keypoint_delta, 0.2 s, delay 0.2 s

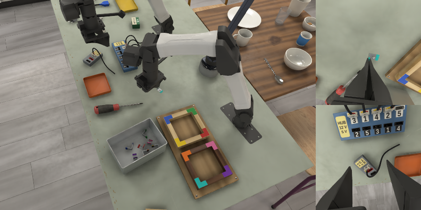R -188 744 835, 3 100 -2, 46 -4 -89, 75. L 52 791 624, 4 100 -1, 71 -4 -70, 1. Camera 1663, 5 83 55, 100 -7 0

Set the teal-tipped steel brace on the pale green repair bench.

R500500500 L508539523491500504497499498
